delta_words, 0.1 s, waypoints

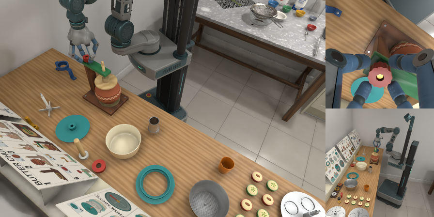R -321 664 816, 0 100 0, 70 0 -72, 45, tips 0 -32 157, 32 0 157, 0 32 157, -32 0 157. Base. Camera 921, 5 79 62, 100 -7 0

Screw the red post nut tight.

R near 1 ccw 29 close 1t500500500i500500500m500500500r500500500 B500500500
